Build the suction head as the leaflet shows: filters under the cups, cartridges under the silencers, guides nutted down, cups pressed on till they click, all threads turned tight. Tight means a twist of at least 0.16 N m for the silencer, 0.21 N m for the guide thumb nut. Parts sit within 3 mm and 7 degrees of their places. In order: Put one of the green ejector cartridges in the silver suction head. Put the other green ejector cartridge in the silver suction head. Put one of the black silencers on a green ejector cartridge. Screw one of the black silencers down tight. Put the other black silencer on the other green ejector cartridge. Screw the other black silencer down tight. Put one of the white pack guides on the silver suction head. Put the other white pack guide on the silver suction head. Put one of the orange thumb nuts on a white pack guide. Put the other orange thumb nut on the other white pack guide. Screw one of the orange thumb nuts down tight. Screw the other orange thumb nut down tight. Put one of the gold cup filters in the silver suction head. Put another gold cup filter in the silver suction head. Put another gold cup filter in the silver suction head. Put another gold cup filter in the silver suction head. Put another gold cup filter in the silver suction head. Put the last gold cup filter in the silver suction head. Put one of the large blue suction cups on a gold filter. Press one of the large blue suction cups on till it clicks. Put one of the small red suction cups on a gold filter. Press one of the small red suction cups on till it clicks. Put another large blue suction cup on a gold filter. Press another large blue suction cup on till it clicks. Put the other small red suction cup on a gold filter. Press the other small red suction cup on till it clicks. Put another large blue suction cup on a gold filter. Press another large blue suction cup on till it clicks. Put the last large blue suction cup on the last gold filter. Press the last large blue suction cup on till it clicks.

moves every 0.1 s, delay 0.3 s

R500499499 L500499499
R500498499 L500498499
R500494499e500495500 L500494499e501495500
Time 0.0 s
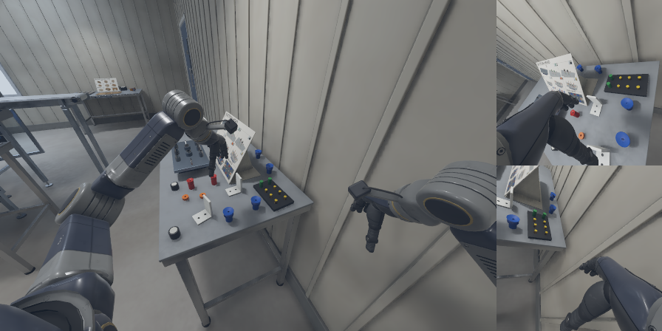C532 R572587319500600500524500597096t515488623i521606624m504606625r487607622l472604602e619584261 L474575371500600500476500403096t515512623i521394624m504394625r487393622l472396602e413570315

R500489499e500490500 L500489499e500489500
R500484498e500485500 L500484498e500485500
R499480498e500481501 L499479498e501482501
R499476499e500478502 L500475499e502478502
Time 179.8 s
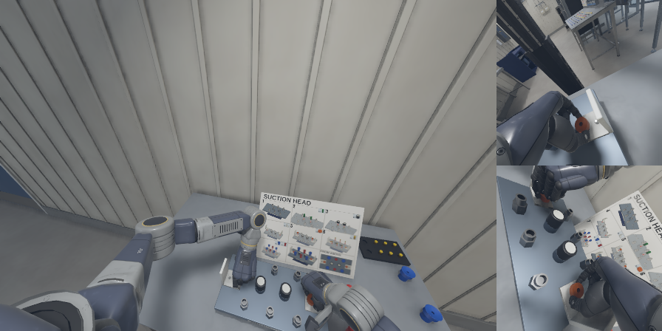C532 R553666307514599496478507597013t516527624i516566625m507545563r490542556l478541551e596627220 L490666323486599503530501595013t517473624i515434625m507455563r490458556l478458551e442596319

hold
Rt501513497i501487497 L500500497500499500500t498488497i503513496
R501500498499496500500t500504499i500496499 L500500497501495500500t499496499i501505499
R501501499498490501500t500499500i500501500 L500500498502489500500t500501500i500499500e494500499
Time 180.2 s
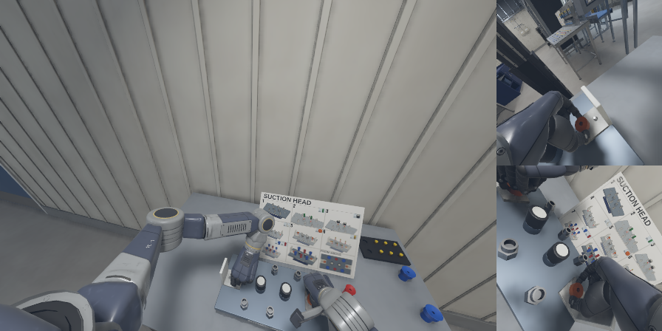C532 R553666307515599497487505599013t516528624i516566625m507545563r490542556l478541551e594629219 L490666323486599503538503592013t517472624i515434626m507455563r489458556l478458550e444594320

R501501498496474501500t500498500i501502500e524483509 L500501498504473499500t500502500i499498500
R501501498494458501500t499497500i500503500 L499501498507458498500t500502500i499496500
R500500499493452502500i500501500 L498500499508451498500t501503500i500496500e456513482
R499499499492452502500e535462537 L498500500507449498500i500497500
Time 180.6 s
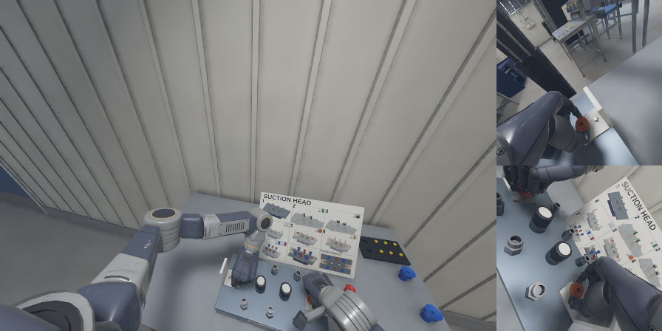C532 R553667307515599496467508594016t517526624i516569625m507545563r490542556l478541551e599625221 L490666323486599503518499598016t517475624i515432626m507455563r489457556l478458550e440595320

R498499499493452502500t500499500 L498500499507449498500
R498499499493452503500t500499500i501498499 L498500499508449498500t499500500m500501505r500500503l500501504
R499498499493451503500 L499500499508449498500t498500500m500502507r500501504l500501503e461515463
R500498499493450503500 L500499498507450497500m500502507r501502507l501502505
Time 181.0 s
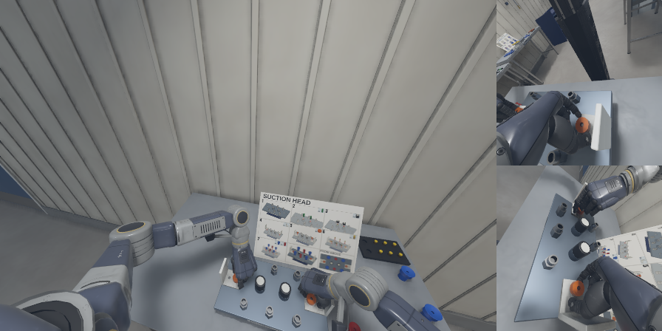C532 R553667307516599496413516547019t516524624i515571626m507545563r490542556l478541551e614609236 L490667323485599503446489583021t518478624i515429626m507455563r489457556l478458550e421602309

R500499500492450502500 L500499498507450497500m499500506r500501504l501501502
R500500500492450502500 L500500499507450498500t499500500m499499504r500500504l501502503
R499500499493450502500i500500501e476486549 L500500499507451499500m500500502r500500502l501501503
R499500499493450502500 L500499498507451499500m500499502r500500502
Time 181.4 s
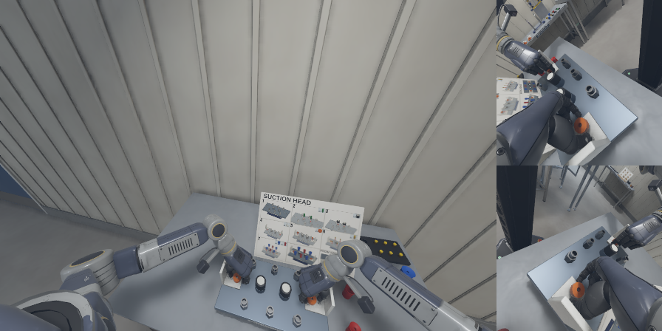C532 R553666307515599497405513473019t516523624i516570625m507545563r490542556l478541551e612602257 L490667323486599503403485520020t516478624i515428626m507458571r490459562l478460555e406609291

R500500499493450502500t500499500m500499504r500498502l500499502 L500499498508451498500r500500502
R501499499493453502500t499499500i499500500m500499506r500498506l500499503e470487535 L500499499507454498500l500500501
R501499499496471501500i499501500m500500507 L500499500504471499500r500501501
Rm499500506l501498503 L500500499502490501500
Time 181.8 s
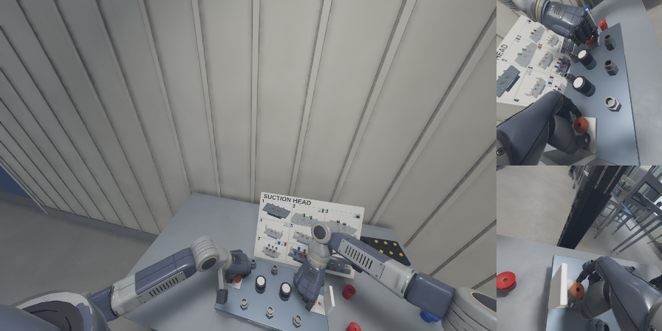C532 R553667307514599497443505418020t516523624i516570626m507544563r490542556l478541551e604597273 L490667322486599503411488455020t515478624i515428626m506457574r490459565l479461558e405617277

R500501499500499499500m499500505r500500502l501498503
R500500499m500500502r500500502l501499503
Rm500500502r500500502
Rr500500502l500500502
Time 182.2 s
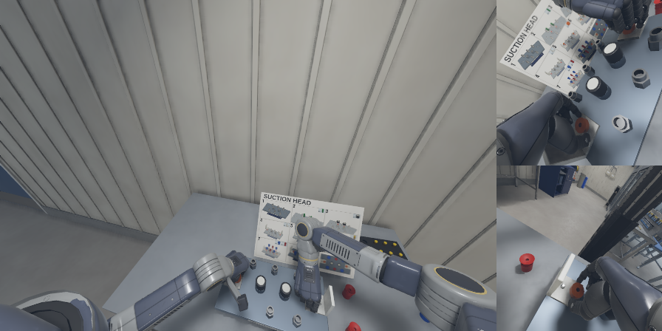C532 R553667307514599497475500403020t515522624i515571626m506543572r490540562l478539556e596594282 L490666323486599504432493427021t515478624i515428626m506456574r490460566l479461559e412626265

Rr500500502 L499500499
Rl500500502 L499500499
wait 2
Rt500504500i500495500 Lt500496500i500506500
R500500498500501500500t500505500i500494500 L500500499500501500500t500495500
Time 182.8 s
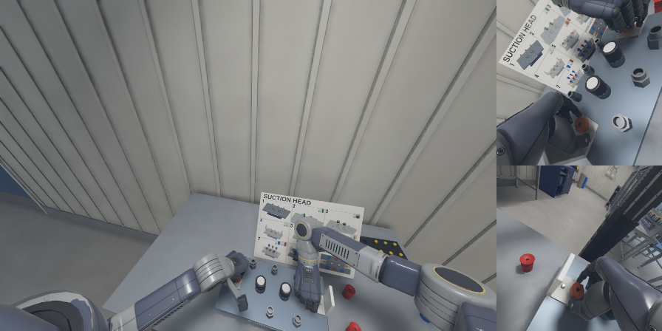C532 R553667307515599497475500403020t515522624i515572626m506543574r490540566l478539560e596594282 L490667323486599504432493427021t515478624i515428626m506456574r490460566l479461559e411626265

R500500498500502500500t500505500i500494500 L500500499500502500500t500495500i500507500
R500499499501503500500t500501500i500494500 L500500498499503500500t500495500i500502500
R500499499502508500500t500506499i500493498l501500499 L500500498499508500500t500496499i501506498
R500500499503516500500t501512497i502487496m500500497r500500497l501500497 L500500498498516501500t501490497i502513496m500500497r500499498l500499499e491490513
R500500500504531499500t502518495i503483494 L500500498495530502500t501485495i503519494r500500497l501500497
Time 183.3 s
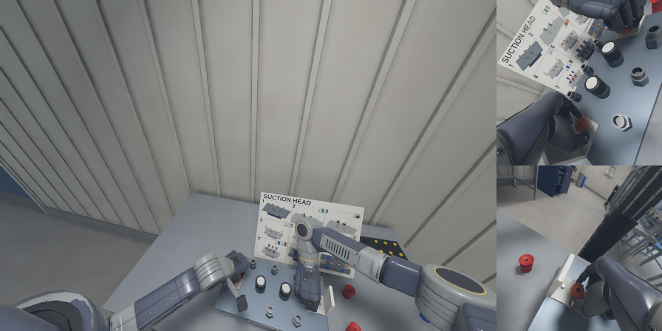C532 R553667307515599497472501404015t515525625i515567626m506543574r490540566l478539560e597594282 L490667323486599503430492429015t515474625i515432626m506456574r490460566l479461559e411626266

R500500500506543498500m500500497r500500497l501500497e526509469 L499500498493542502500t501485495i503519494m500500497r500500497l501499497
R501500499508548498500t503518495i502482494m500500497r500500497l501501497 L500500498493547501500m500500497r500500497e488464548
R501499499508549498500m500500497 L500499499493548501500m500500497r500500497l501500498
R501499499508550499500m500500497r500500497l500500498 L500499498493548501500i503518495m500500497r500500497l500500498
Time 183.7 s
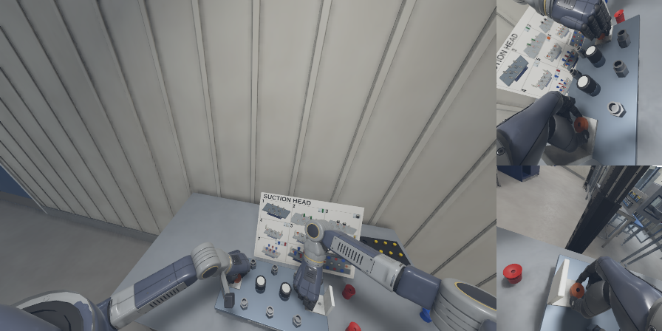C532 R553667307515599496434507425013t514527624i516565625m506543571r490540563l479539557e604597273 L490667323485599503407487465012t516472624i515433625m506456571r490460563l479461556e404616278

R501499500508550498500i502483495m500500497r500501497l500500498e517513451 L500499498493549502500m500500497r500500497l500500498
R502500500508549498500 L499499498492550502500
R502500499508549498500m500500497r500501498l500501498 L499499499492550502500t501484496m500500497r500499497l500499498
R502500498507547497500 L500499499493550502500
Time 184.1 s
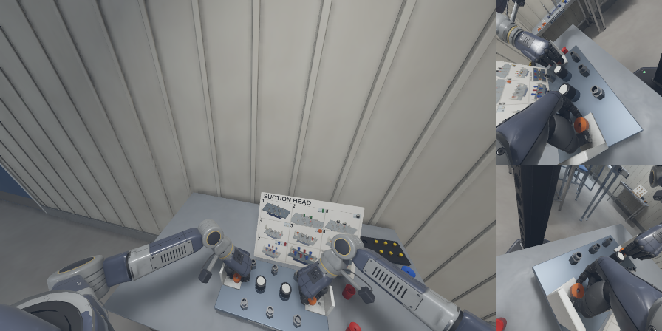C532 R553666307514599496401514492013t515527624i516565625m506543567r490540559l479539554e614604252 L490667323486599504409485538013t516473624i515434625m506456567r490460560l479460554e408604297

R502500498507546497500 L500499498493550502500m500500497e545485533
R502500498507546497500m500501498r500501499l500501499 L500499498493550502500
R501500498507546497500 L500499499494550502500t501483495i502516495m500499498r500499499l500499499
R501500498507548496500 L500499498494550502500e545487518
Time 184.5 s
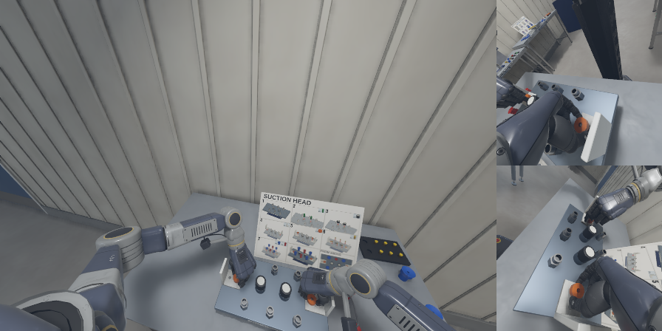C532 R553667307513599496422513561013t515527624i515566625m506543564r490541557l479540552e614611232 L490667323486599503461492592013t515474624i515435625m506456564r490459557l479460552e425599313

R501500498506546497500m500501500r500501499l500501500 L500499498494547502500
R501499499504529498500 L500499498496529502500r499499499
L500499498498510501500
hold
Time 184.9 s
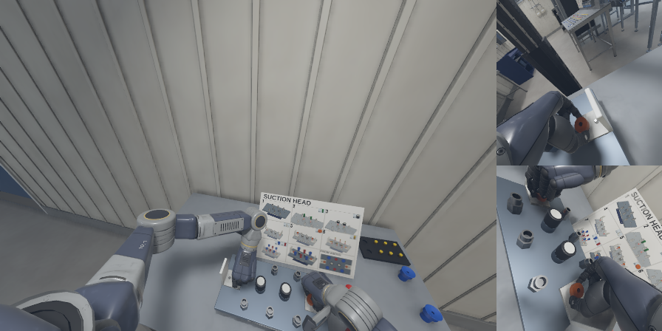C532 R553667307513599497481506598013t516527624i515566625m506545563r490542557l478541551e597627220 L490667323486599504534501594013t517473624i515435625m506455562r490458556l478459551e443594321

hold
Rt500513496i502486496 L500499498500499500500t499488497i502513496
R501500498499496500500t500504499i501495499 L500499498501496500500t500496499i501504499
R501500498498489500500t500499500i500501500 L500499498502489500500t500501500i500499500
R500501498496473500500t500498500i500502500 L500500498504473499500t500502500i500498500e481504496
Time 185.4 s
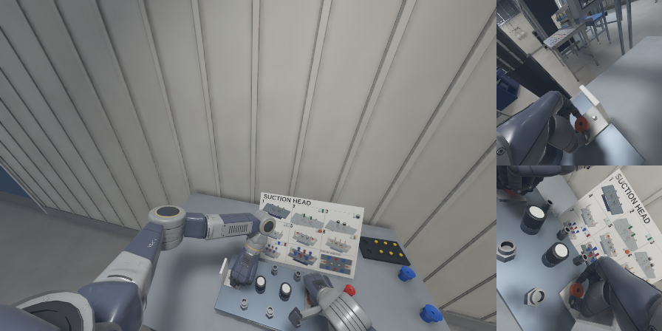C532 R553667307514599497490505599013t516527624i515566625m506545563r490543556l478542551e594629220 L490667323486599503542503591013t517473624i515435625m506455562r490458556l478459551e445593321

R500501498494458501500t499497500i500503500 L500500499506458498500t500503500i500497500
R499500498493452502500t499496500i500503500 L499500500507451498500i500497500
R499499499493452503500e536459536 L499499500507449498500t501501500e455512479
R498499499493452503500t500498500 L498499499507449498500t500499500i500498500m500501503r500501502l500501501
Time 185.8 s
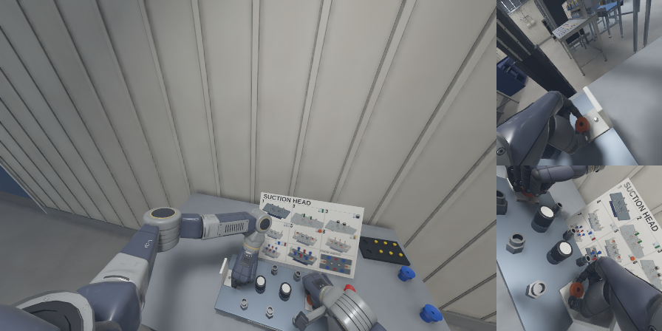C532 R553667307515599496462509592017t517526624i515570626m506545563r490543556l478542551e605620225 L490667323486599504514498599018t516476624i515433625m506455562r490458556l478459551e436596319

R498499500493453503500 L498499499507449498500t499500500m500501505r500500503l500500503e457513469
R499498500493452503500r500500501 L499499499508449498500m500502507r500501503l500501503
R499498500493450503500m500499502r500499502l500499501 L500500499508450498500m500501507r500501506l501502506
R499499500493449503500 L500500499507450498500t499501500m500500506e471513461
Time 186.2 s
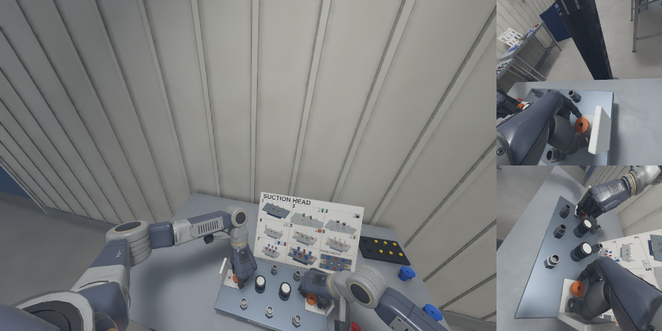C532 R553667307515599496411516543022t516522624i515572626m506545563r490543556l478542551e617604241 L490667323485599503441488580019t517477624i515429625m506456564r490458557l478459552e417601307

R499499499493449502500 L499499499507451498500r500501504l501501504
R499499499493450502500t499500500m500499504r500499503l500500503 L499499498507452498500r500500502
R499499500492450502500m500500506r500498503l501499503 L500500498507452498500m500500501r500500502l500500501
R499499499492450502500i500499500m500500506r500498504e468487544 L501500498507452498500l500500501
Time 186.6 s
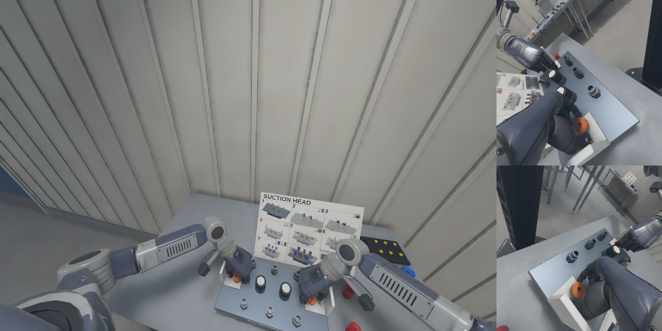C532 R553667307515599497404514477021t516522624i515572626m506544564r490542558l478541552e614600257 L490667323485599503404485524019t516477624i515429626m506457572r490459563l479461557e406606294

R500499499493454502500m500500505r500498503l501498503 L500499499507455499500
R500499499496471501500r500500502l501498503 L500499500505472499500r500500501
R500500499m500500502r500500502 L500500499502490500500
Rm500500502l500500502
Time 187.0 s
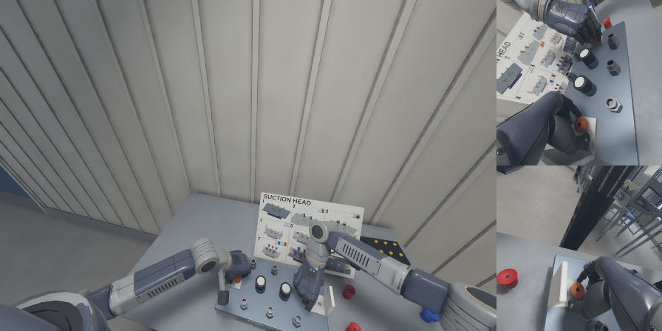C532 R553667307514599496454503411021t516522624i515572626m506544571r490539562l479540555e599594280 L490667322486599503417490444020t515478624i515429626m507457574r490460565l478461559e407622271

Rr500500502
Rr500501501
Rr500501501l500501501
Rt500505500i500493500 Lt500496500i500506500
